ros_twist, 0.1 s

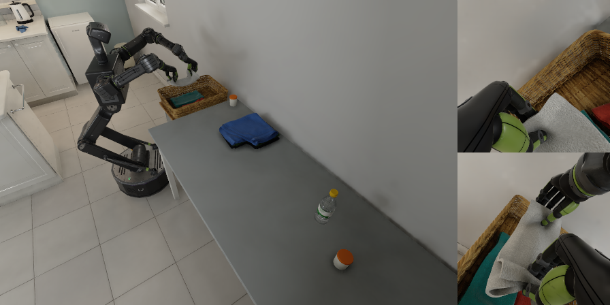R 429 116 955, 7 1 -100, 95 32 7, 5, tips 12 30 125, 21 50 125, 3 51 127, -13 48 122, -28 49 109. L 589 179 952, -4 -1 -100, -96 -29 4, 4, tips 17 -30 124, 22 -50 126, 5 -48 126, -13 -47 122, -28 -49 109. Base. Camera 547 -1613 1811, 12 70 -70, 98 -19 -2

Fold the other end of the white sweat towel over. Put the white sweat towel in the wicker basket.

right_twist: {linear: {x: -0.006, y: -0.012, z: -0.101}, angular: {x: 0.00, y: 0.00, z: 0.00}}
right_gripper: {position: 0.000}
right_thumb: {thumb_x: 0.000, thumb_y: 0.000, thumb_z: 0.000}
right_index: {index_x: 0.000, index_y: 0.000, index_z: 0.000}
right_middle: {middle_x: 0.000, middle_y: 0.000, middle_z: 0.000}
right_ring: {ring_x: 0.000, ring_y: 0.000, ring_z: 0.000}
right_little: {little_x: 0.000, little_y: 0.000, little_z: 0.000}
left_twist: {linear: {x: 0.000, y: -0.010, z: -0.101}, angular: {x: 0.00, y: 0.00, z: 0.00}}
left_gripper: {position: 0.000}
left_thumb: {thumb_x: 0.000, thumb_y: 0.000, thumb_z: 0.000}
left_index: {index_x: 0.000, index_y: 0.000, index_z: 0.000}
left_middle: {middle_x: 0.000, middle_y: 0.000, middle_z: 0.000}
left_ring: {ring_x: 0.000, ring_y: 0.000, ring_z: 0.000}
left_little: {little_x: 0.000, little_y: 0.000, little_z: 0.000}
cmd_vel: {linear: {x: 0.000, y: 0.000}, angular: {z: 0.00}}
